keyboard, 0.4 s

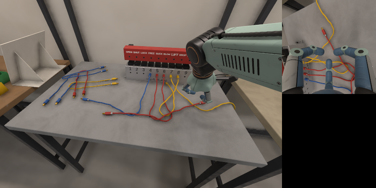R 253 327 376, 35 88 31, -66 47 -59, 28, tips 0 -22 133, 19 11 132, -19 11 132. Base. Camera 1318, 0 66 75, 100 0 0

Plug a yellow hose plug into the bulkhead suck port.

> a29 f20 w12 i2 q13 l1 x1
